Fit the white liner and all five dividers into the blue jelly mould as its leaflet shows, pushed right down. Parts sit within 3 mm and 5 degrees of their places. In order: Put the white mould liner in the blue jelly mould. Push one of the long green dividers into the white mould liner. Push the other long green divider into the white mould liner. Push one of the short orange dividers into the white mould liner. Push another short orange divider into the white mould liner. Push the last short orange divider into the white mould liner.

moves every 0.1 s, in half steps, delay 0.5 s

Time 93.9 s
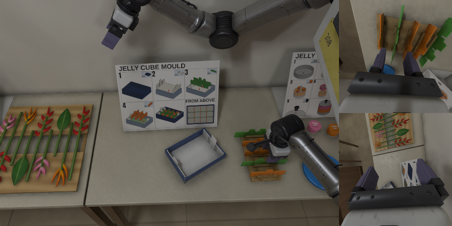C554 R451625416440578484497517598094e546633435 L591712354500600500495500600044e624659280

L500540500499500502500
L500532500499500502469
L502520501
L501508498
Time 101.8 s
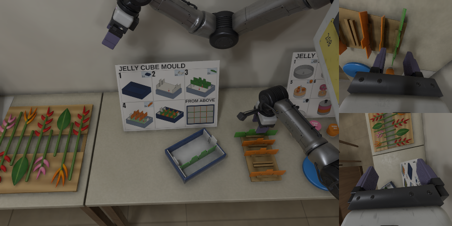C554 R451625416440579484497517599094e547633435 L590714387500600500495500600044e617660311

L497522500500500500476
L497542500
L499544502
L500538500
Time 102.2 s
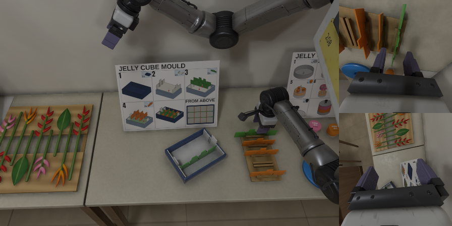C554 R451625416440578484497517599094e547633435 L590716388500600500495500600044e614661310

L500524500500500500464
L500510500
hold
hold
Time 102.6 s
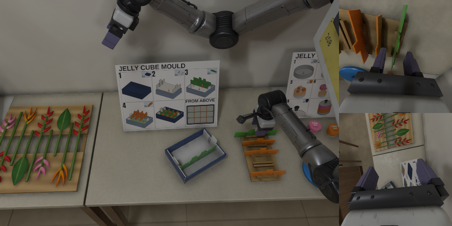C554 R451625416440579484497517599094e547633435 L590722388500600500495500600040e613661311

hold
L500474500
L500448500
L497428500e507500490
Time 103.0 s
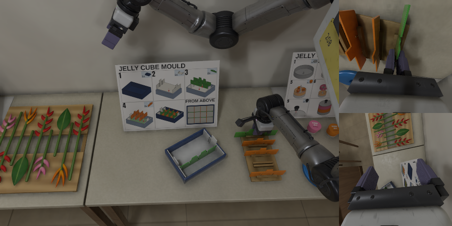C554 R451625416440579484497517599094e547633435 L590726388500600500495500600004e612661312

L492418497500498500500e505500494
L478430493500494500500e500500497
L460450490500492497500
L435472483500488497500
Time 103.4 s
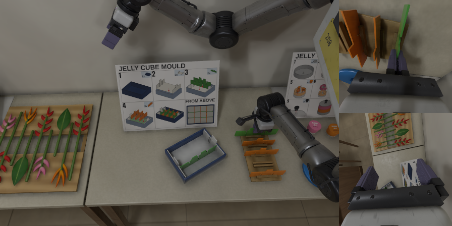C554 R451625416440578484497517598094e547633435 L590722388500600500495500600002e612661311

L416486479501482498500
L407496474500480500500
L404500475500480500500
L401500475501480498500e449506501
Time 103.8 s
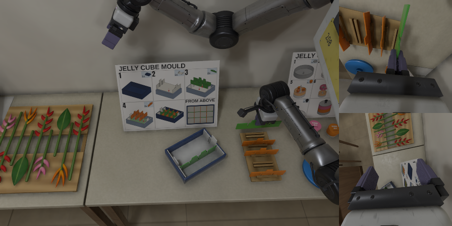C554 R451625416440579484497517598094e547633435 L587707387500600500492500600002e614661310

L402498473501480498500
L401498472500480500500
L402500473501480498500
L401500475500480497500
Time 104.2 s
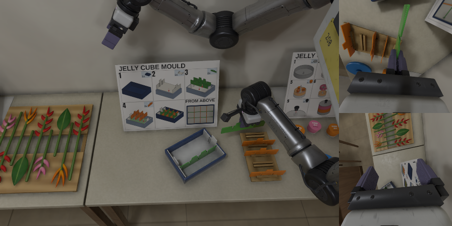C554 R451625416440578484497517598094e547633435 L568704382501600501480500598002e608662310

L404500475498480499500
L413500476500482500500
L425504480501484498500
L446512484500488500500
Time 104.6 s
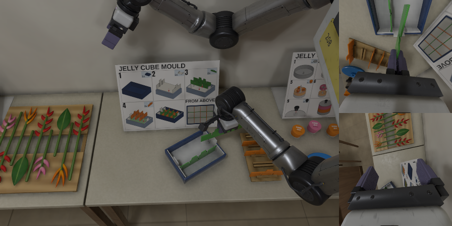C554 R451625416440578484497517599094e547633435 L547704376503600502465499594002e597663311

L468516493500494500500e475496496
L488516496500498500500
L497510498
hold
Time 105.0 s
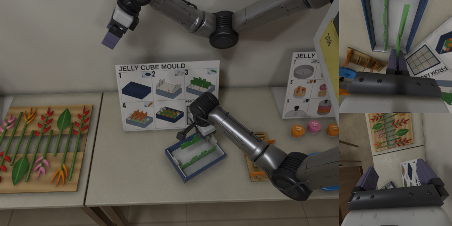C554 R451625416440578484497517599094e547633435 L527704371504600502452500588002e585662313

L502502501
hold
hold
L502512501
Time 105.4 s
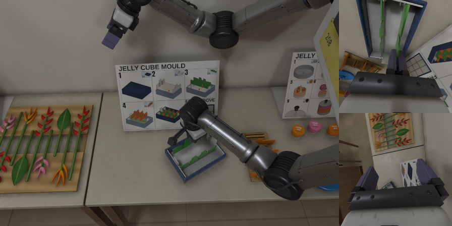C554 R451625416440578484497517599094e547633435 L520708369504600502448500585002e579661314

L503526500500498500500
L503530500
L502528501
L500522500
L500514500
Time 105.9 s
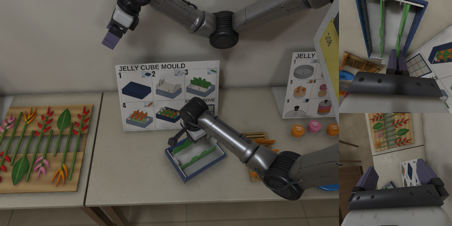C554 R451625416440579484497517599094e547633435 L521708370504600502448500585002e579661314

L498508499
L497506498
L497508498
L498512499499500502500
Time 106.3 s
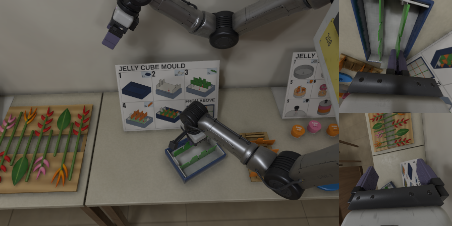C554 R451625416440579484497517599094e547633435 L521714370504600502447500585002e579661314

L502520501498500503500
L503528502496500505500
L503534502498500506500
L502532501498500506500
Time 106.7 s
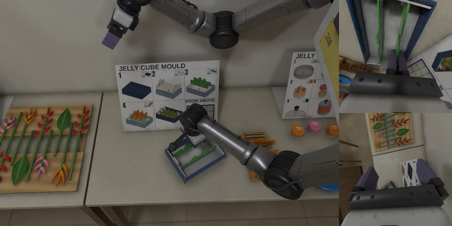C554 R451625416440579484497517599094e547633435 L521716369504600502447500585002e579661314

L500524500
L500516500
L500508500
hold
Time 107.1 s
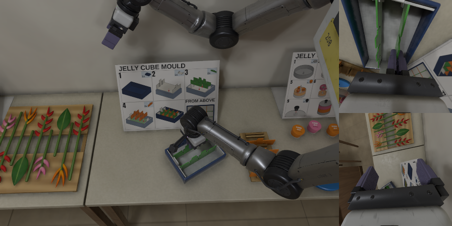C554 R451625416440579484497517599094e547633435 L521721369502600501447501585002e579660314

hold
L500502500500500500513
hold
hold
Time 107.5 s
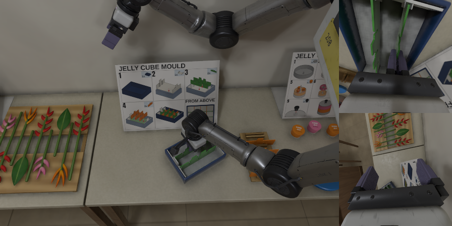C554 R451625416440579484497517599094e547633435 L521726370500600500447500585002e579660315

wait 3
L500486500500500500514
L500464500
L505448496
L515444494500502500500
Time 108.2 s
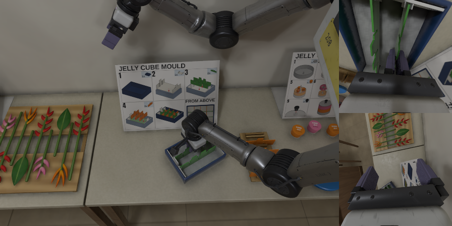C554 R451625416440579484497517599094e547633435 L521727370500600500447500585012e578660315

L535454487500508500514e528510473
L556472480498512499500e541512463
L575488471498514499500e555512457
L589496469501518498500e567512448
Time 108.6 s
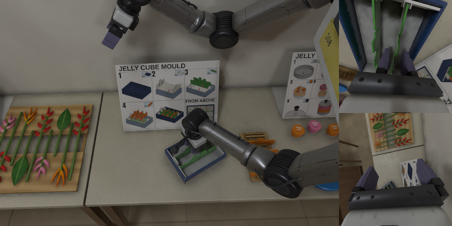C554 R451625416440579484497517598094e547633435 L521723370500600500447500585029e579660315

L597500465501520498500e569508442
L596502463498520499500
L595502464498520499500
L594502466500518500500
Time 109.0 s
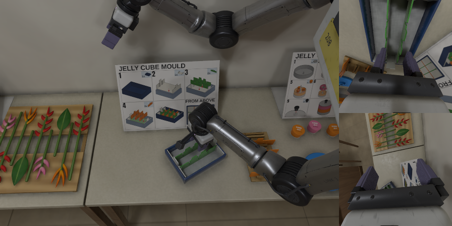C554 R451625416440578484497517598094e547633435 L528713367500600500452500587043e586662309

L595502464500518500500
L595502464500520500500e554486438
L594500466500520500500e550482438
L594500466498518499500e549480442
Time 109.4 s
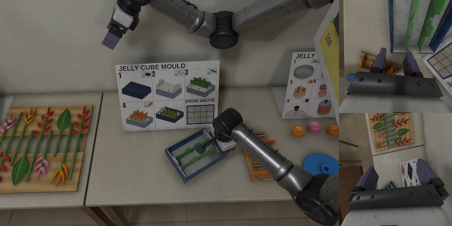C554 R451625416440579484497517598094e547633435 L548712359500600500464500593043e601664297

L586502470498516499500
L573504473501514498500
L553508480500512500500
L535514487500508500500
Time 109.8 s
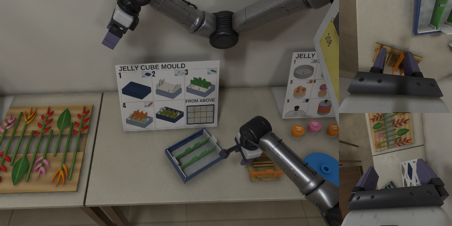C554 R451625416440579484497517598094e547633435 L569713352500600500478500598043e614662284

L519516495500504500500
L507512498
L500508500
hold
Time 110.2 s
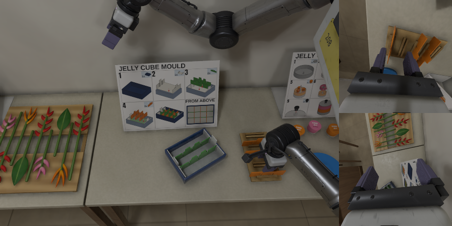C554 R451625416440579484497517598094e547633435 L587713345500600500491500600043e624657273

hold
hold
L500516500500500500477
L497534500
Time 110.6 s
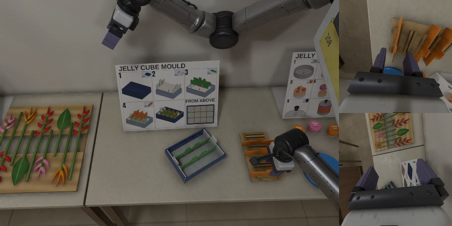C554 R451625416440579484497517598094e547633435 L593716343500600500495500600043e626656270

L497538500
L499532502502500501460
L500518500
L500508500
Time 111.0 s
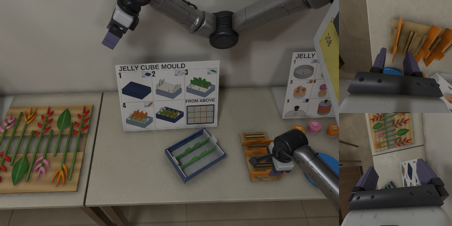C554 R451625416440579484497517599094e547633435 L592717343500600500495500600043e626656270

hold
hold
hold
hold
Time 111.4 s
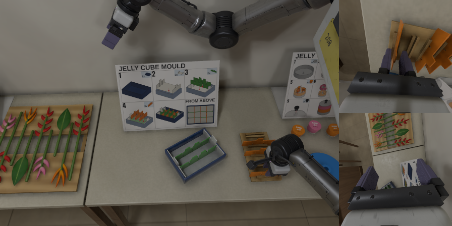C554 R451625416440579484497517599094e547633435 L592724343500600500495500600017e625657271

L500474500e498498493
L497446500
L494430501500502500500
L488428503498506499500
L468440506498514499500
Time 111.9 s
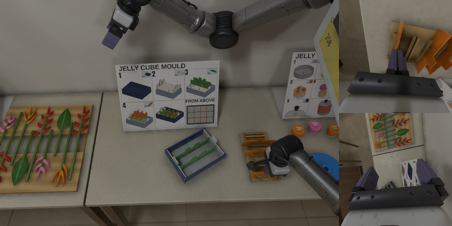C554 R451625416440579484497517598094e547633435 L592725343500600500495500600002e625657271

L448462508500520500500
L429482514500526500500
L415494519500532500500e414524517
L408498518500536500500e404522517
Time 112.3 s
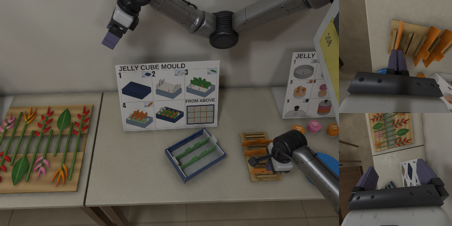C554 R451625416440578484497517598094e547633435 L591715343499600501495499600002e625656270

L407498517500536500500e407516517
L408498518500536500500
L407498520500536500500
L408500518500536500500
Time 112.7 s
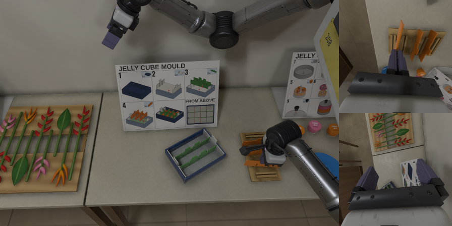C554 R451625416440579484497517599094e547633435 L581706345500600500510500600002e617659272

L409500517500536500500
L408498518502536501500
L407498520502534501500
L408498518500534500500
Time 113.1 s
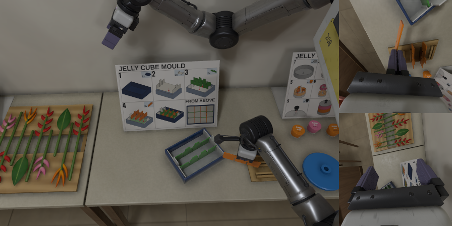C554 R451625416440578484497517599094e547633435 L561705349500600500536500593002e597663276

L411500518500536500500
L417500517502534501500
L428504513502528501500
L450512510500520500500
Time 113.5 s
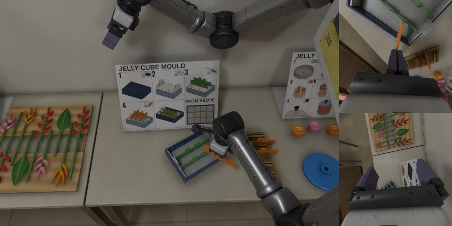C554 R451625416440578485497517599094e547633435 L541705353500600500560500580002e578662280

L470518507500512500500
L488516503
L496510499
hold
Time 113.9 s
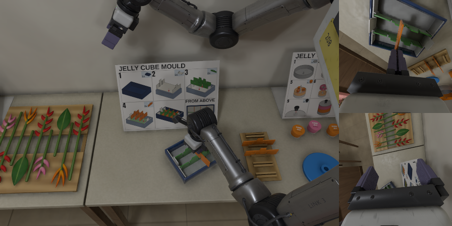C554 R451625416440578485497517599094e547633435 L522705357500600500579500561002e561658286

hold
hold
L503514500
L503528500499500502500
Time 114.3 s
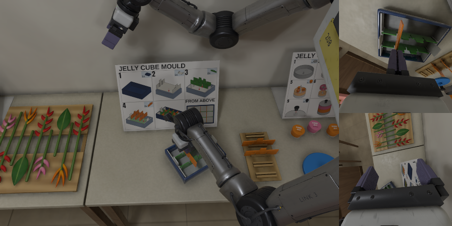C554 R451625416440578484497517599094e547633435 L514708359500600501585500553002e555656289

L503528500
L500522500
L500520500
L500518500
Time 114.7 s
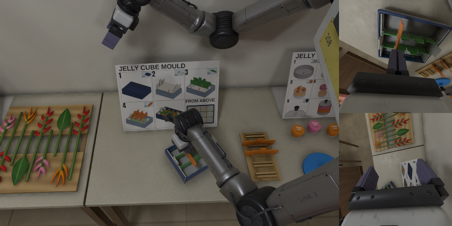C554 R451625416440579484497517598094e547633435 L514709359500600501585500553002e556656289

L502518501
L500518500
L500516500
L500516500
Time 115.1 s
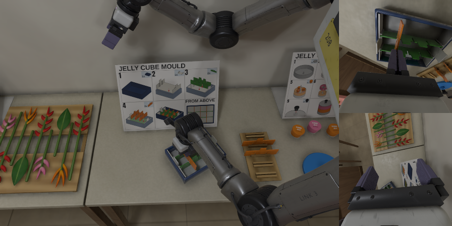C554 R451625416440579484497517599094e547633435 L514715359499600500585501553002e557656290

L500520500
L498522499
L500520497
L498516499
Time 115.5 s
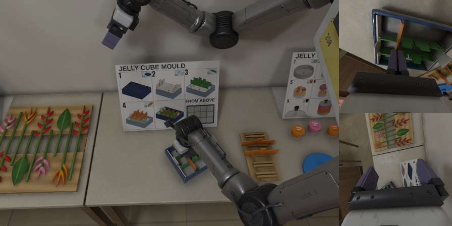C554 R451625416440579484497517599094e547633435 L514719359499600500585501553002e557656291

L500508500
L500504500
hold
hold
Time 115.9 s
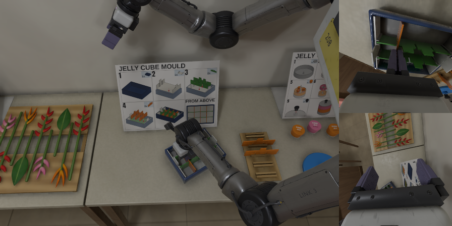C554 R451625416440579484497517599094e547633435 L514723359499600500585501553002e557657292

L500504500500500500513
hold
hold
hold
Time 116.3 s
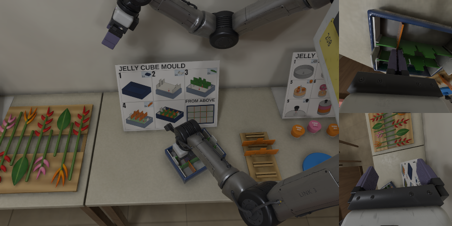C554 R451625416440578484497517598094e547633435 L514725359499600500585501553002e557657293

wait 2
L500484500500500500515
L503460500
L510446500500496500520
L526450502500488500500
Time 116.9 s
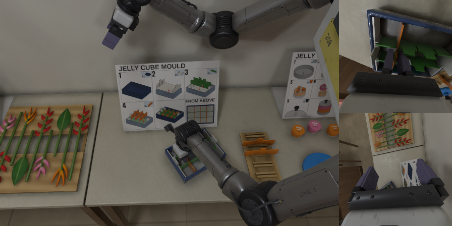C554 R451625416440579484497517599094e547633435 L514725359499600500585500553015e557657293

L550464503498480499500
L574484506498472499500e547516488
L590496508500466500500
L594500509500462500500
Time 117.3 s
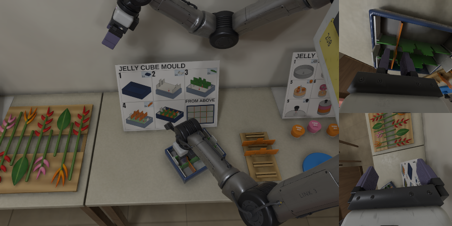C554 R451625416440579484497517598094e547633435 L514721359499600500585501553030e557657292

L596500510501462498500
L596500510501462498500
L597502508500462500500
L597502508500462500500
